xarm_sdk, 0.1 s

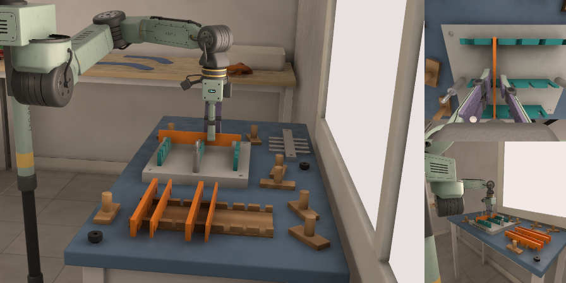R 611 163 78, 0 0 -100, 0 -100 0, 17. Base. Camera 728 -1208 468, -8 95 -29, 99 9 4
arm.set_servo_cartesian([611.0, 162.6, 77.8, -180.0, 0.0, 0.1])
arm.set_gripper_position(119)
base.move(0.0, 0.0, 0.0)

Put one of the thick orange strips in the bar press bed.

arm.set_servo_cartesian([611.0, 163.6, 81.3, -180.1, 0.0, 0.0])
arm.set_gripper_position(120)
base.move(-0.2, 0.1, 0.0)
